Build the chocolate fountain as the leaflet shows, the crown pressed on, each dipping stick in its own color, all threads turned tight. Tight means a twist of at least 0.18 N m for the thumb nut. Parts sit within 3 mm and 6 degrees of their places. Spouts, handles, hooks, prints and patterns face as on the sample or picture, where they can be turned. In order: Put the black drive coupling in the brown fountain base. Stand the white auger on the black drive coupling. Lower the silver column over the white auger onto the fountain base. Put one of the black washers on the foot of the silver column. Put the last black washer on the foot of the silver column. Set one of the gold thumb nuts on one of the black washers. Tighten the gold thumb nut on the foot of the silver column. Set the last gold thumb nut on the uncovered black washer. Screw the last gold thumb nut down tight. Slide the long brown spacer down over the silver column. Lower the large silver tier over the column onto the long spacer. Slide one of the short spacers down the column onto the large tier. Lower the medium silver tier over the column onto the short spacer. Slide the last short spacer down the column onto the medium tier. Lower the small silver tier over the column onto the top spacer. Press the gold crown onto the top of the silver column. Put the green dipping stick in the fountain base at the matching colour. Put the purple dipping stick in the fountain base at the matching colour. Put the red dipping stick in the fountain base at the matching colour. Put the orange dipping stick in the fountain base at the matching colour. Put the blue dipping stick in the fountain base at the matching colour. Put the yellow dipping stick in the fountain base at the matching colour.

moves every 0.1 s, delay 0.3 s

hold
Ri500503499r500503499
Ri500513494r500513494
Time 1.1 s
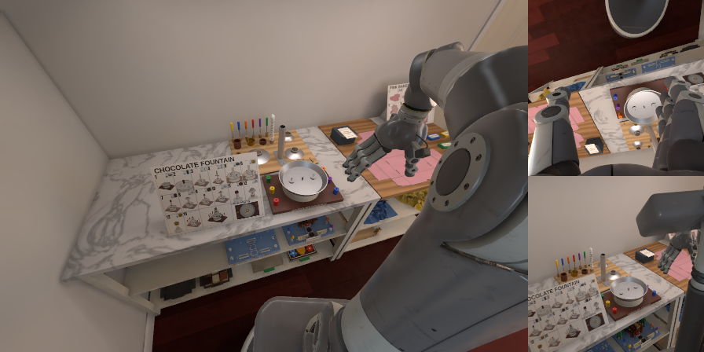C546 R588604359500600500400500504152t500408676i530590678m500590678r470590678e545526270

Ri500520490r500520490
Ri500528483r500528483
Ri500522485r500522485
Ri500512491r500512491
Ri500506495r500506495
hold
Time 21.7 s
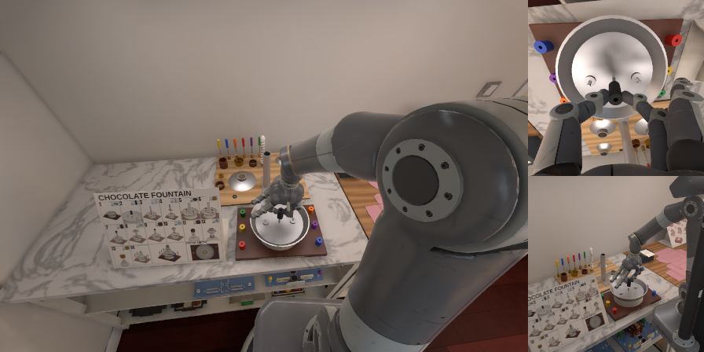C546 R515657358492599509400491504015t500479675i530603673m500517677r470603673e538527277

hold
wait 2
R499501500
R498502499
hold
R500502499
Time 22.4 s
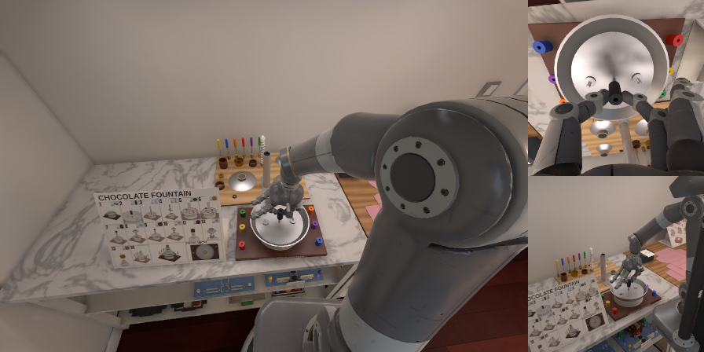C546 R515658359492599509400492504015t500479675i530603673m500517677r470603673e538527278

R500503500
R500504500
R500505500
R500506500
R500505500
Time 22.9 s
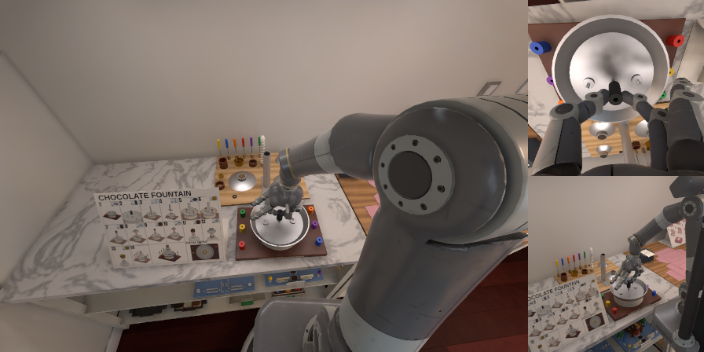C546 R515660358492599509400492504015t500479675i530603673m500517677r470603673e538527279

R500504500
hold
hold
hold
R500505499
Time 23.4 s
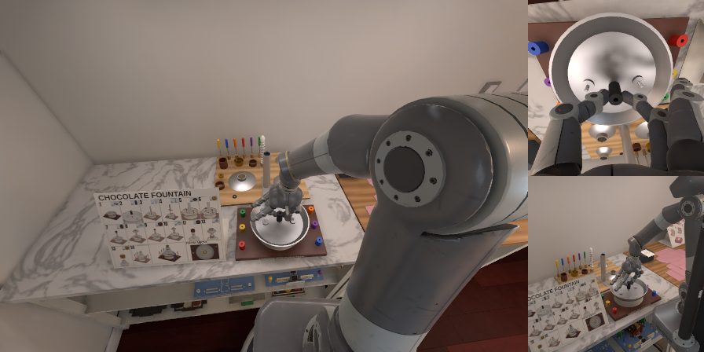C546 R515662359492599509400492504015t500479675i530603673m500517677r470603673e538527281

R500508499
R500510500
R499512500
R499513500
R500513500
R500512499500500500500
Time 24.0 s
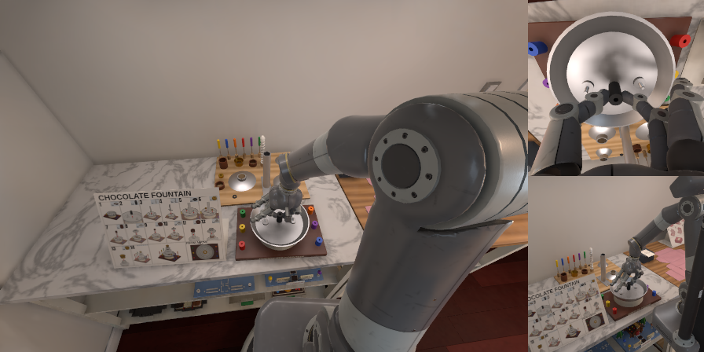C546 R515664359492599509400492504015t500479675i530603673m500517677r470603673e538528282

R499514499
R499516499
R499515499
R499512499
hold
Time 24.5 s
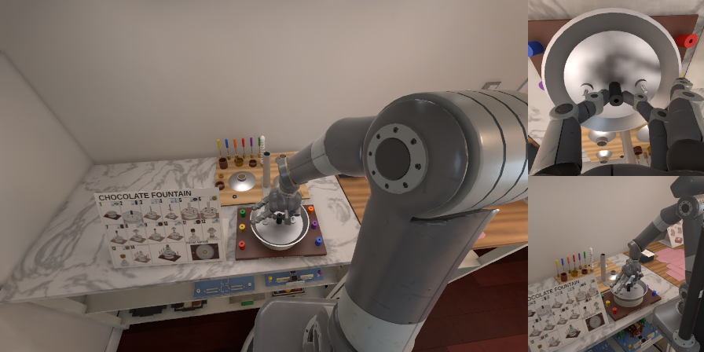C545 R515667359492599510400492503015t500480674i530603673m500518677r470603673e538529286

hold
R499507499
R499503499
R499501499
R499499499
